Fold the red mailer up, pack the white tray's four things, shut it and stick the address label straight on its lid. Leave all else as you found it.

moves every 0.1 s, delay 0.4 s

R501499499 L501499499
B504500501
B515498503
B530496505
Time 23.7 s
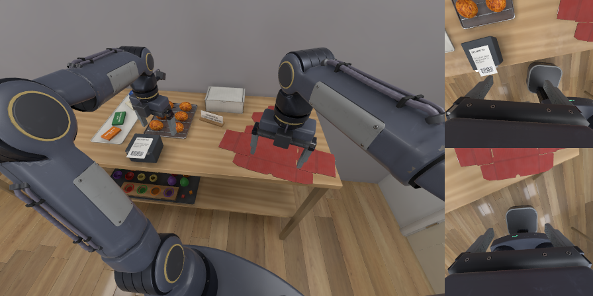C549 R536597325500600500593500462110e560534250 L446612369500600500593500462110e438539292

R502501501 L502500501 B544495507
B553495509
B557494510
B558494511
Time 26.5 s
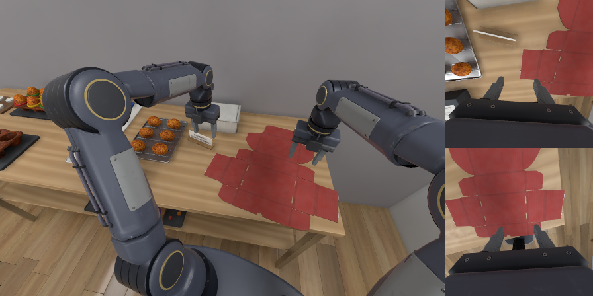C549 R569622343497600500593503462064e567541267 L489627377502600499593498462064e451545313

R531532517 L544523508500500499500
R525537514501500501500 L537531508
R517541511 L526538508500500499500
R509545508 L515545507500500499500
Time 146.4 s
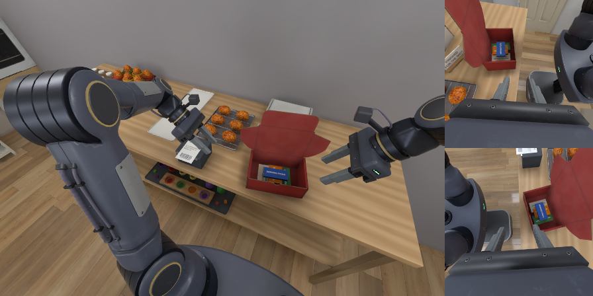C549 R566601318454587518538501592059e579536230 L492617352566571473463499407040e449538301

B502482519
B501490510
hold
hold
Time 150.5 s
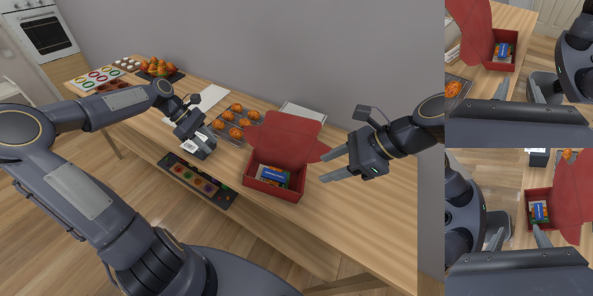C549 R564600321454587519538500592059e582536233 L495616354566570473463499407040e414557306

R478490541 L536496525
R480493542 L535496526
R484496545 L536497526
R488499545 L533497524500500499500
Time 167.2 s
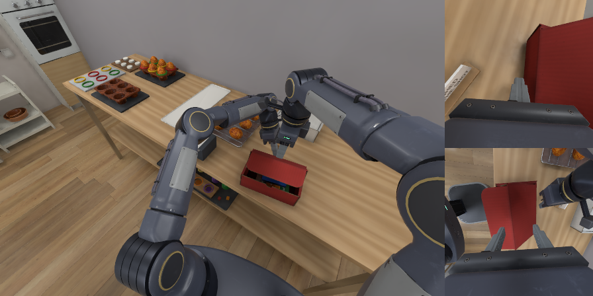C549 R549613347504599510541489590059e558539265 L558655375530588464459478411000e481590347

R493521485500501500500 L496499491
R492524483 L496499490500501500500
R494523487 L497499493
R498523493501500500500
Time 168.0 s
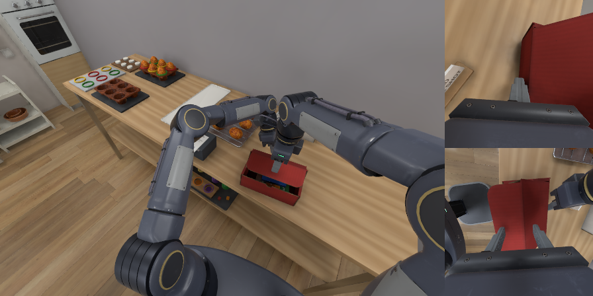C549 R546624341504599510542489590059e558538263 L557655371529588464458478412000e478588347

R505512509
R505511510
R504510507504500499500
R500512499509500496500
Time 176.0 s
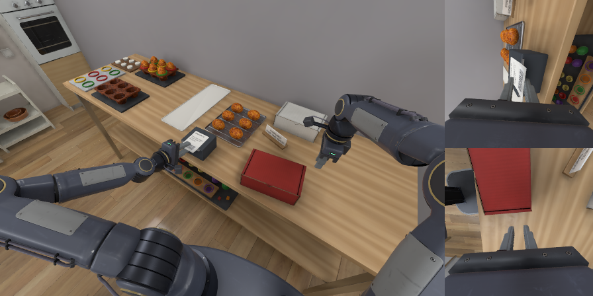C549 R584630345500600500542500591020e574544272 L465647381550537578479593469018e386586288

hold
L501499499500500500497
hold
L500499499500500500497
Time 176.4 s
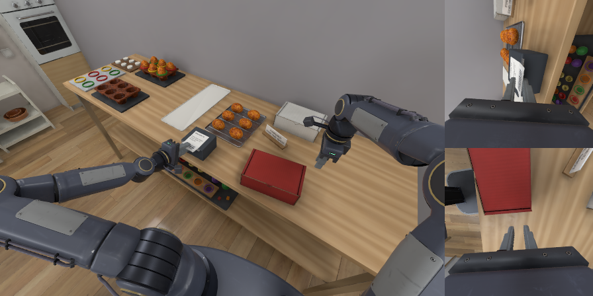C549 R584630345500600500542500591020e574544272 L465647381550538578479593469010e386586288

hold
hold
hold
L496489493
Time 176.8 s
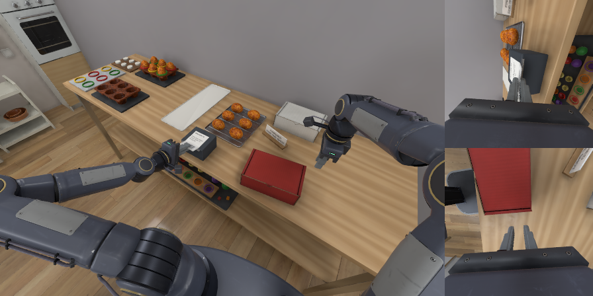C549 R584630345500600500542500591020e574544272 L465647381550538578479593469000e386586288

L493476487
L491463484
L495456485
L509458486
L525465487
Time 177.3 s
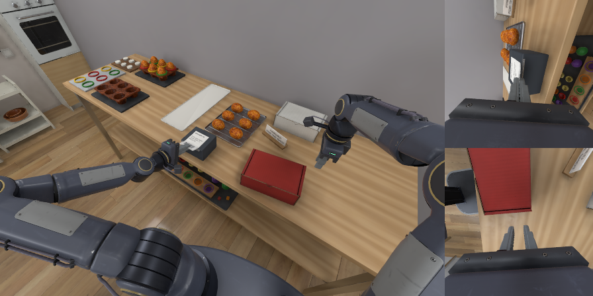C549 R584630345500600500542500591020e574544271 L464644379550538578479593469000e387583282

L540478489501500500500e527464512
L548489491501498500500
L550495491
L549496491501498499500e542468534
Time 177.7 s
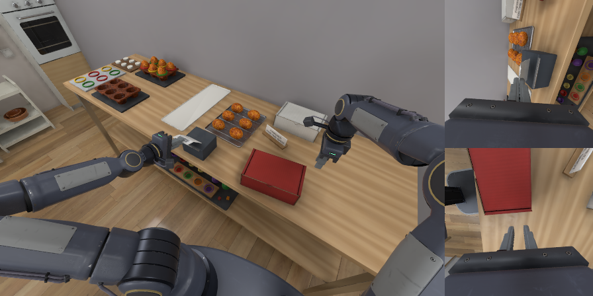C549 R584630345500600500542500591020e574545272 L463629374550538578479592468000e391572273

L543497491500498499500e536478531
R500499498 L538497492500498500500e531485528
L536497491500498500500e525493528
L537499489501498500500e519500534
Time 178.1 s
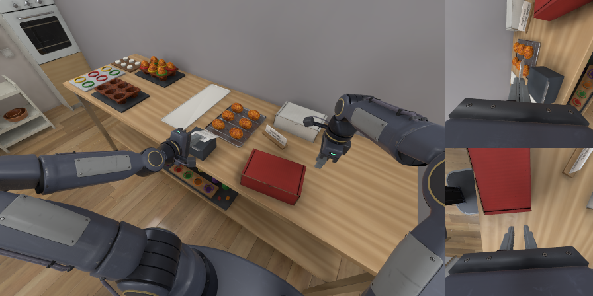C549 R584630345500600500542500591020e574545272 L482623370549538579479593468000e406555282

L538501487e517508540
L540504483500499500500e519515549
L542507478499498500500e528520557
L544509474500498500500e541524561
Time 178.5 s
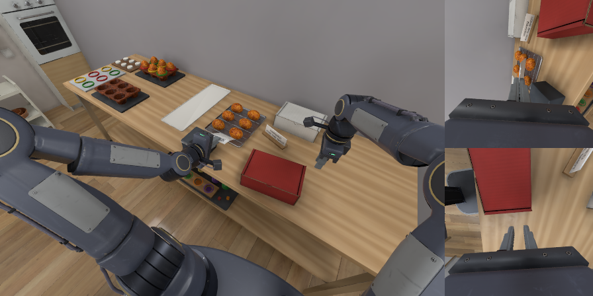C549 R584630345500600500542500591020e574544272 L498623367546537581481593468000e419548294

L544509474500498500500e553525557
L546507475500498500500e563524548
L547505477500497500500e568521536
L547504480e567520522
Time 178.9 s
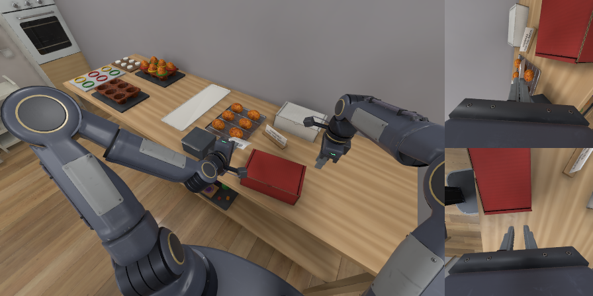C549 R584630345500600501542500591020e574544271 L515625361544537582482593467000e428554314

L548504481501498500500e566518514
L534502486e546512506
L516500492500499500500
hold
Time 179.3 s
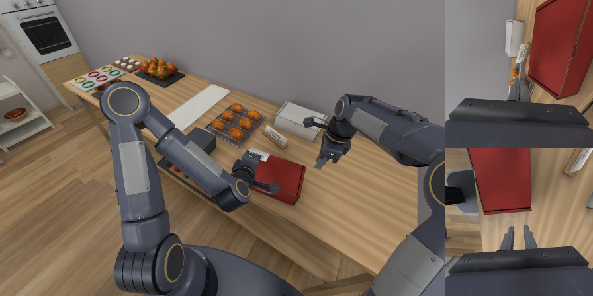C549 R583631345500600500542500591020e573544271 L536629350540538583483593466000e460566336

hold
hold
hold
R486502509 L499507497
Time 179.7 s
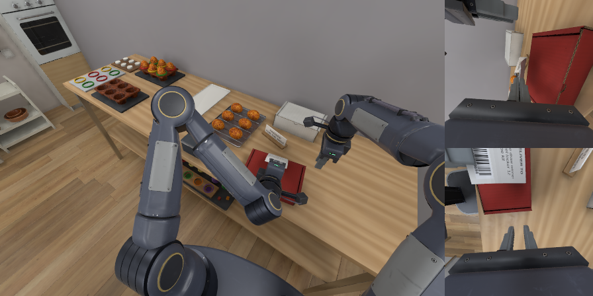C549 R583630345500600500542500591020e573544271 L548630346538537584484593466000e472569338

R472504520 L499515496
R465505525 L498520495
R465506523 L498519494e513516508
R466509520 L498516495
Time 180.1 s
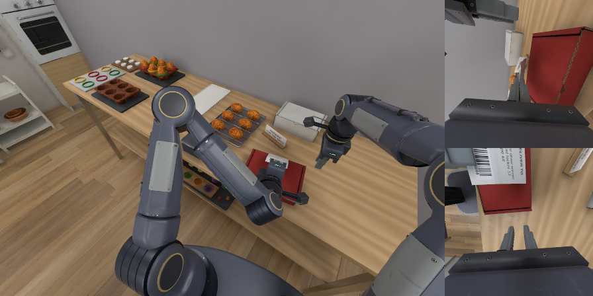C549 R583630345500600500542500591020e572545273 L548630346538537584484593466000e473569338

R465513518 L498515495
R467518512e481512517 L499513496
R468522507 L499513496
R481525503 L499507497
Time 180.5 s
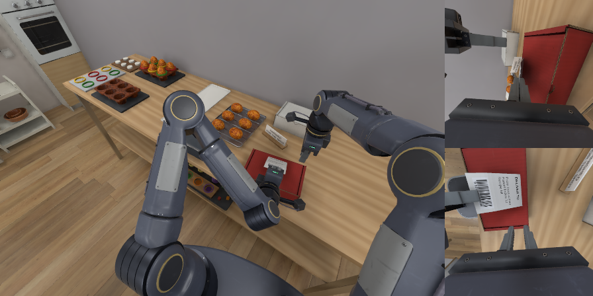C549 R571633354500600500542500591020e568548279 L548637344538537584484593466000e478573340

R494525501
R500520499 L500500499
R500511499
R500505498
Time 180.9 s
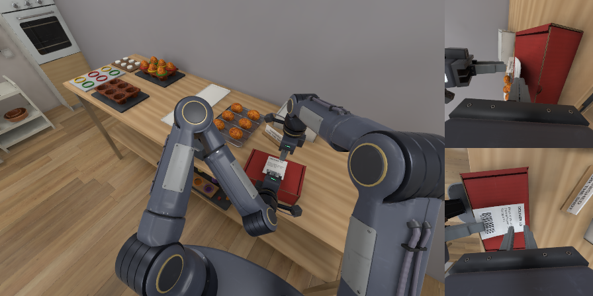C549 R555642360500600500542500591020e559554288 L547644342538537584484593466000e483578342

hold
hold
L500499499500500500513
hold
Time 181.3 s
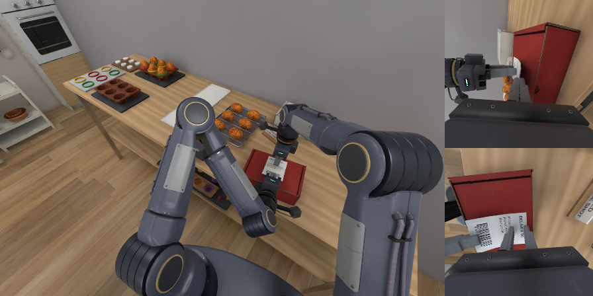C549 R555648361500600501542500591020e559556289 L547644342538537584484593466000e482579342

hold
hold
hold
L499499498
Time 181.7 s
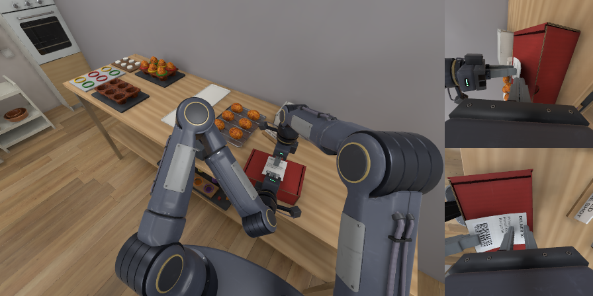C549 R555648361500600501542499591020e559556289 L547644342538538584484593466000e482579342

hold
L500497499
L497494493
L492490482e506487491
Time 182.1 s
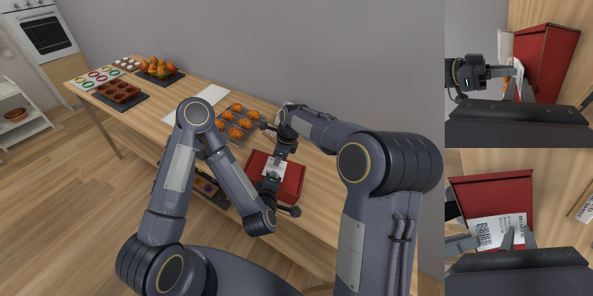C549 R555648361500600501542499591020e559556289 L547644342538538584484593466013e482578342

L486482482500500500540e497474486
L480470496500500500540e471466485
R500499498 L473464509500500500540e446463485
R500493499 L470465517500500500540e434466480
